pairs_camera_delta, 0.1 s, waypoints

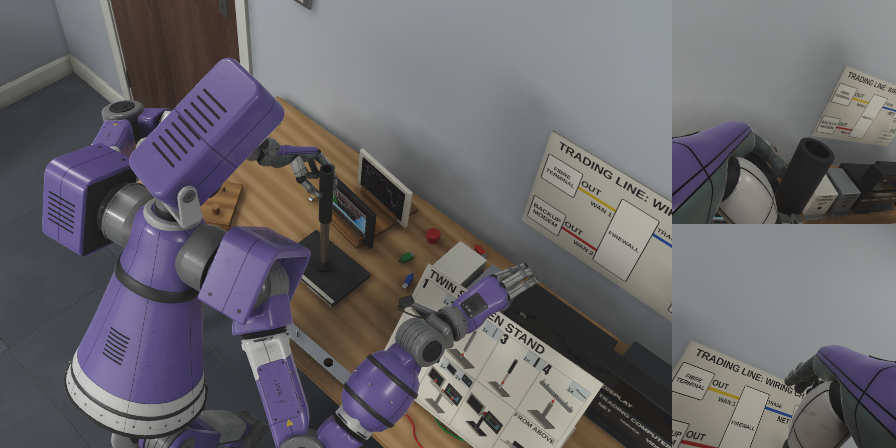R 320 123 1437, 59 -4 81, 61 -63 -48, 96, tips 15 -12 123, 21 106 124, 4 106 125, -12 107 122. L -24 -80 1678, 55 83 11, -71 53 -46, 26, tips 15 -26 124, 24 -66 125, 6 -67 125, -10 -43 56. Base. Camera 2320, 3 -64 -77

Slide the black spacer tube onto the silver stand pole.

R: position x=-1 y=+0 z=-1 rotation rx=-0.1 ry=+0.0 rz=-0.4 thumb thumb_x=+0 thumb_y=+0 thumb_z=+0 index index_x=+0 index_y=+0 index_z=+0 middle middle_x=+0 middle_y=+0 middle_z=+0 ring ring_x=+0 ring_y=+0 ring_z=+0 | L: position x=-2 y=+41 z=+50 rotation rx=-0.3 ry=+0.1 rz=+0.4 grip=-14 thumb thumb_x=+1 thumb_y=-14 thumb_z=-3 index index_x=-1 index_y=+7 index_z=-2 middle middle_x=+1 middle_y=+8 middle_z=-3 ring ring_x=+0 ring_y=+0 ring_z=+0 | base forward=+0 left=+0 turn_left=+0.0
